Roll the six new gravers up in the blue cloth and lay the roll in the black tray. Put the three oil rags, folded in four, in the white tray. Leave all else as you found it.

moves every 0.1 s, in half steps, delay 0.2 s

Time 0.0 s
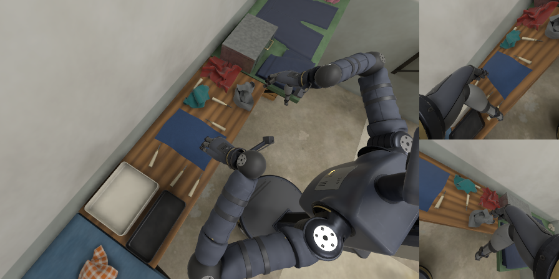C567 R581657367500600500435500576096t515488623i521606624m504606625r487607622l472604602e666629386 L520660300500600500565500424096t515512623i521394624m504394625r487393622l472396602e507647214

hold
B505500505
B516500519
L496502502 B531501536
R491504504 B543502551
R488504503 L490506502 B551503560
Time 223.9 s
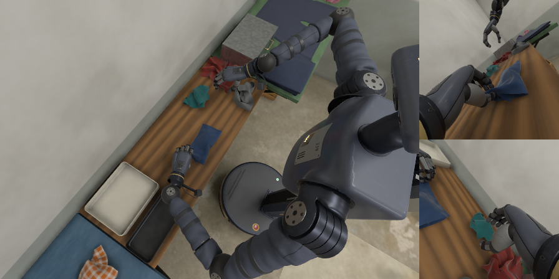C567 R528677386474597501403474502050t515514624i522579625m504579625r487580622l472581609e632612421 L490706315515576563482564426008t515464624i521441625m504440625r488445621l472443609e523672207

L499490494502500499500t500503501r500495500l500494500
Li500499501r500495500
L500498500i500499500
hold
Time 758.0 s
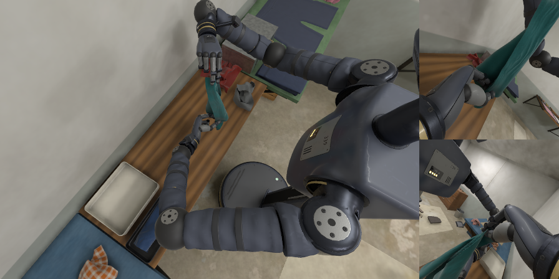C567 R512618351507577436509436424000t513541625i525545624m506551627r490543556l478542551e572629395 L520674343592518535535500406000t516460623i523446625m506445624r490457556l478458551e487620240

R500482500e502476499 L502482499e502478506
Le501494506
R500500500
hold
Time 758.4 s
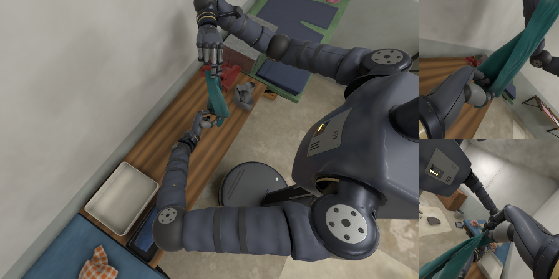C567 R512612351507577436509436424000t513541625i525545624m506551627r490543556l478542551e573624395 L520668343592518535535500406000t516460623i523446625m506445624r490457556l478458551e487615241

hold
L500498500
hold
hold
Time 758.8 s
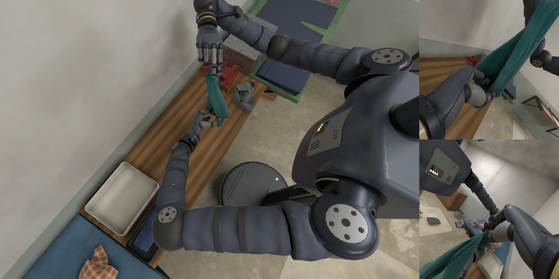C567 R512612351507577436509436424000t513541625i525545624m506551627r490543556l478542551e573624395 L520668343592518535535500406000t516460623i523446625m506445624r490457556l478458551e487615241

hold
R500500500
R504502498500502500500 L497498497501500502500
R517508493500510500500 L481494491499506507500
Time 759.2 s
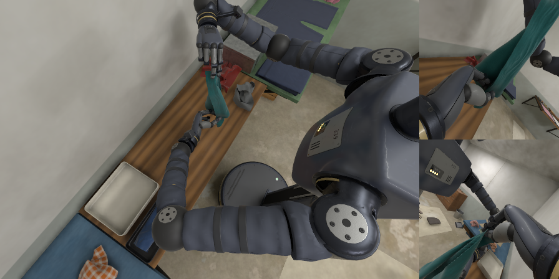C567 R512612351507577436509436424000t513541625i525545624m506551627r490543556l478542551e573624395 L520668343592518535535500406000t516460623i523446625m506445624r490457556l478458551e487615241

R528514490498520501500 L466488486496510515500
R539522485496526500500 L456482484494514522500
R545526483496530500500 L451482486493518525500
R544524481496530500500 L456480495493518525500
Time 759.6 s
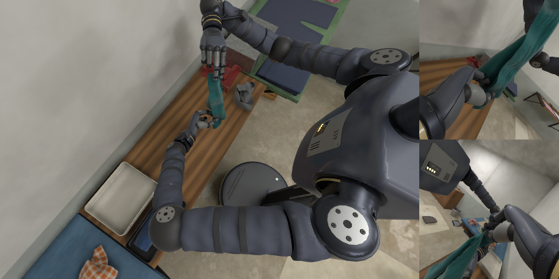C567 R516615349500576435501435424000t513541625i525546624m506551627r490543556l478542551e583632398 L515667341592526530531501405000t516460623i523446625m506445624r490457556l478458551e485607242

R540524481496528500500 L462480503494516527500
R533524481496524502500 L470480511496516526500
R532524482496522502500e570524505 L475480517498516525500e500470530
R532524482496520502500 L479478522499514524500e501480523
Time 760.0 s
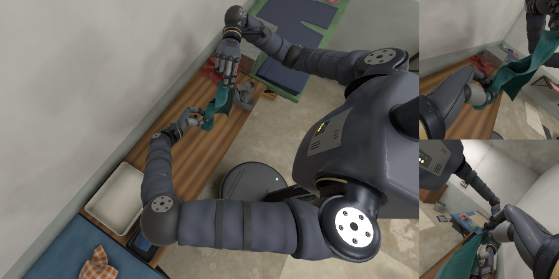C567 R524620345486574435484433427000t513541625i525546624m506551627r490543556l478542551e601641401 L505663339588545516518501402000t516460623i523446625m506445624r490457556l478458551e484596248

R530524483496520502500 L480476524501512523500e502474525
R528522484496520502500 L480476524504514524500
R528522484496518502500 L482478525504514524500
R526524485496518502500 L484478524504512524500
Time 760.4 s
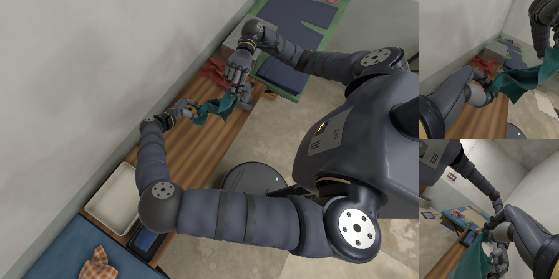C567 R530626341474573436473431432000t513541625i525546624m506551627r490543556l478542551e616646401 L500659344579560507507503400000t516460623i523446625m506445624r490457556l478458551e485591254

R524526485496518502500 L488478523507512525500
R524526485496520502500 L492478521507512525500
R522526486496520502500 L493478520507512525500
R520526487496522502500 L497480519508512525500
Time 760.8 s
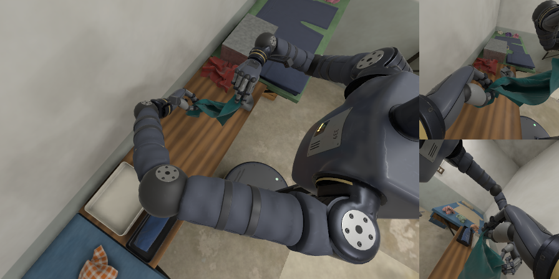C567 R536631338464571439465429439000t513541625i525546624m506551627r490543556l478542551e630649398 L496655349567574502496507400000t516460623i523446625m506445624r490457556l478458551e486585259

R519528489496524502500 L501480517508512525500
R519534488497526503500 L503480518509512527500
R519536488497530503500 L508480518512514528500
R519536488497530503500 L511480519512514528500
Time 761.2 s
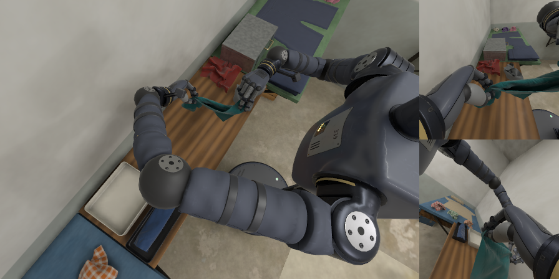C567 R540637335453568444456427448000t513541625i525546624m506551627r490543556l478542551e645650394 L495651353551586502485511402000t516460623i523446625m506445624r490457556l478458551e487579262

R519536488497530503500 L511480519514514527500
R515534489497528503500 L509484520513514525500
R511528491499524503500 L507486517511510521500
R508522494499518503500 L507490512511508515500
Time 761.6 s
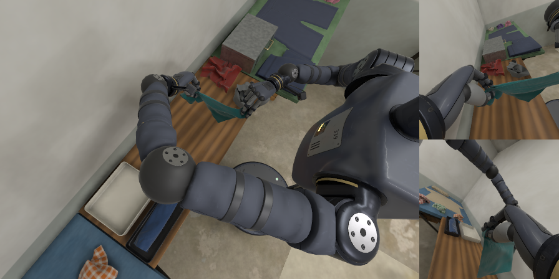C567 R543645333439566455447425461000t513541625i525546624m506551627r490543556l478542551e659650385 L496647358532594506471515405000t516460623i523445625m506446624r490457556l478458551e489574263

R507516495499512503500 L503492507508506509500
R503508497500506500500 L500496504
L499498503501500502500
hold
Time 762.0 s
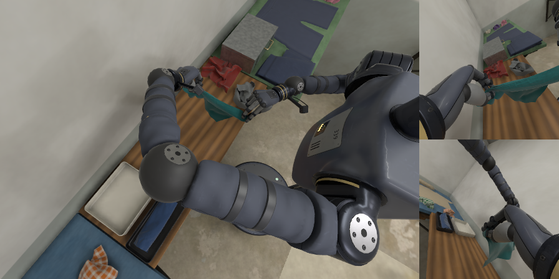C567 R545650332433564463444423469000t513542625i525546624m506551627r490543556l478542551e665651379 L497645360523597510464518408000t516460623i524445625m506446624r490457556l478458551e489572263

hold
hold
hold
hold
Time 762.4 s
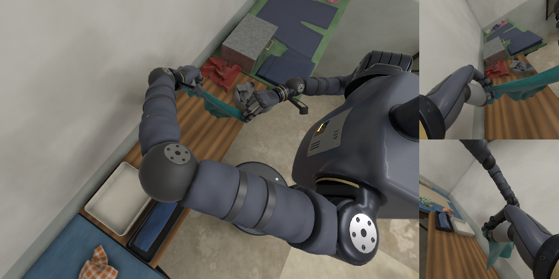C567 R545650333433564463444423469000t513542625i525546624m506551627r490543556l478542551e665652379 L497645360522597510464518408000t516460623i524445625m506446624r490457556l478458551e489572263

hold
hold
R502500499
hold
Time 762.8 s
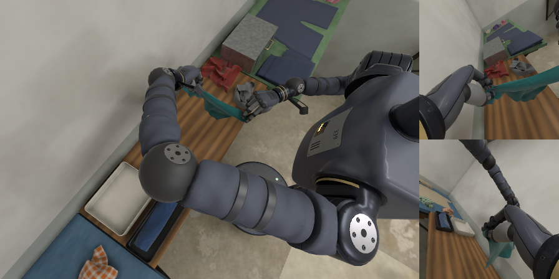C567 R545650332433564463444423469000t513542625i525546624m506551627r490543556l478542551e665652379 L497645360522597510464518408000t516460623i524445625m506446624r490457556l478458551e489572263

hold
hold
hold
hold
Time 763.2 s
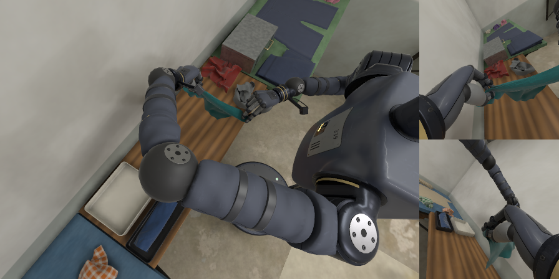C567 R545650332433564463444423469000t513542625i525546624m506551627r490543556l478542551e665651379 L497645360522597510464518408000t516460623i524445625m506446624r490457556l478458551e489572263

hold
hold
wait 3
R510504502500496500500 L501504482504494500500
R518508507500494500500e512456547 L501510462508488499500
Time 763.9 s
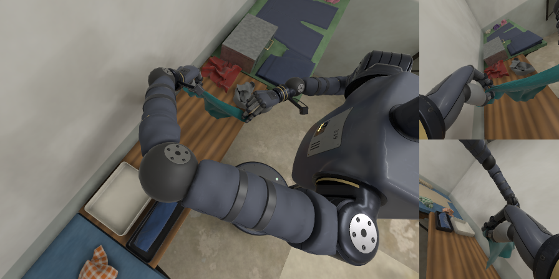C567 R545650332433564463444423469000t513542625i525546624m506551627r490543556l478542551e665651379 L497645360522597510464518408000t516460623i524445625m506446624r490457556l478458551e489572263

R523514512500494500500 L501516447511482500500
R525516513500492500500 L502522438513480501500
R525516513500490500500 L507522434513480501500
R524516511500490500500 L509522435513480501500
